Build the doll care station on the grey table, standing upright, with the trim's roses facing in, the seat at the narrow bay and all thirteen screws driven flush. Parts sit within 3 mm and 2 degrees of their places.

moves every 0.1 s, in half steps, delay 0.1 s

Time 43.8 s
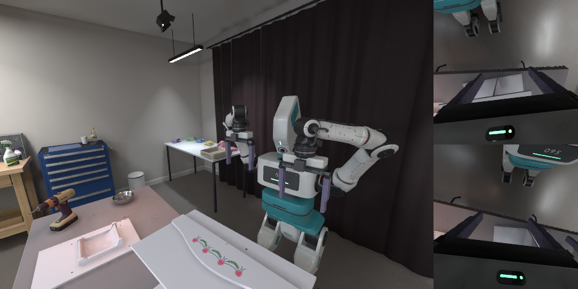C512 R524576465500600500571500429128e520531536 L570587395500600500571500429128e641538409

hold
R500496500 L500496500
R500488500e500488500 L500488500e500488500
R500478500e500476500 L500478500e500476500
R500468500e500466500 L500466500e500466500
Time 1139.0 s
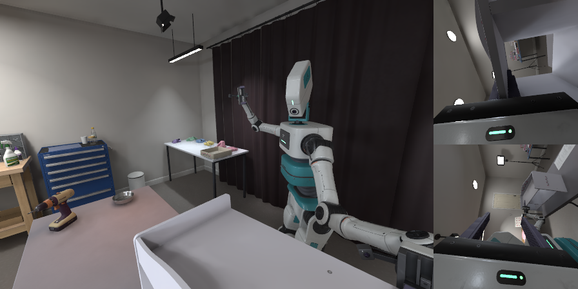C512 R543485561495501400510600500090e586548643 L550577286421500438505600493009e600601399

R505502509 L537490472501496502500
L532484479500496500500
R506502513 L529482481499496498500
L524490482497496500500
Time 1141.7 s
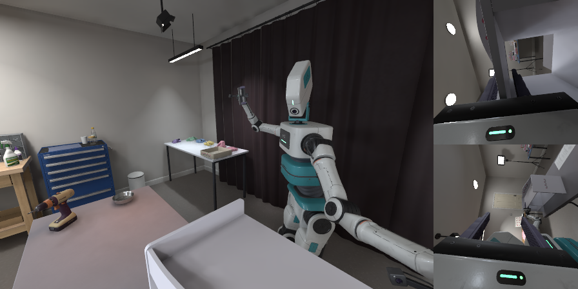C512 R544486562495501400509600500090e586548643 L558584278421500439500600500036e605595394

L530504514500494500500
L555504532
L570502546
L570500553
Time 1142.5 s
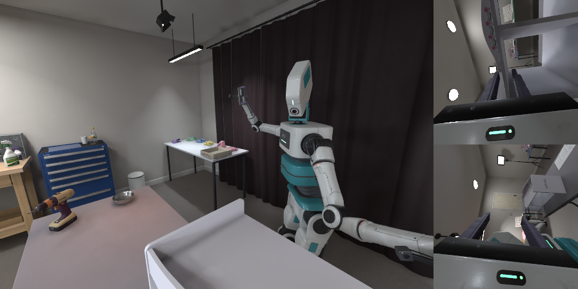C512 R544486562495501400509600500090e586548643 L582584296423500437500600500036e612610406

L569500557
L566500554
L557500546
L542500535
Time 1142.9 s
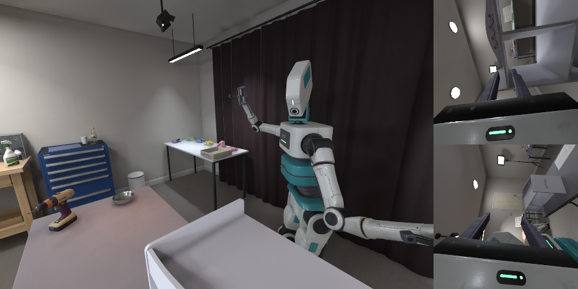C512 R544486562495501400509600500090e586548643 L595584306423500437500600500036e616614410

L523500518
L507500505
hold
hold
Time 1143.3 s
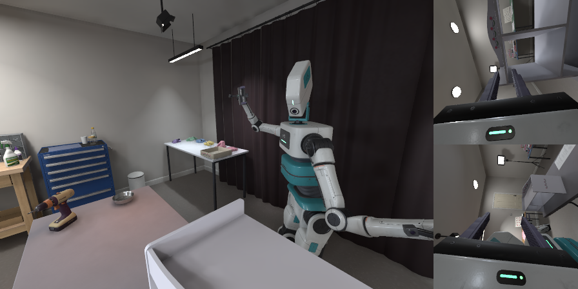C512 R544486562495501400509600500090e586548643 L601584311422500437500600500036e618616412

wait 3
L499498498
hold
L500500500
hold
hold
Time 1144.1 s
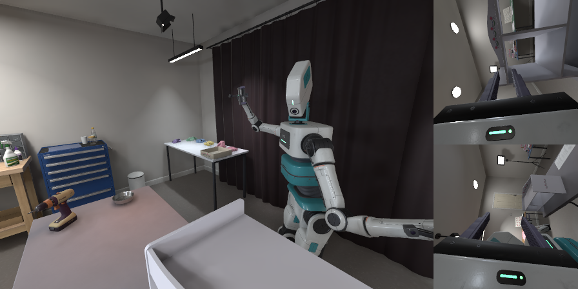C512 R544486562495501400509600500090e586548643 L601584311422500437500600500036e618616412

hold
hold
hold
hold
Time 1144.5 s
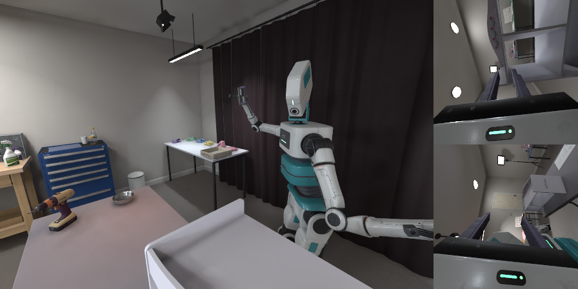C512 R544486562495501400509600500090e586548643 L601584311422500437500600500036e618616412

hold
hold
hold
hold
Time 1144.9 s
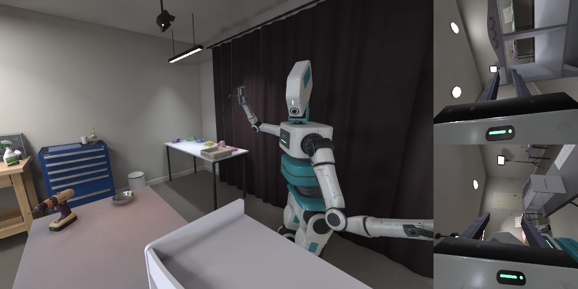C512 R544486562495501400509600500090e586548643 L601584311422500437500600500036e618616412

done
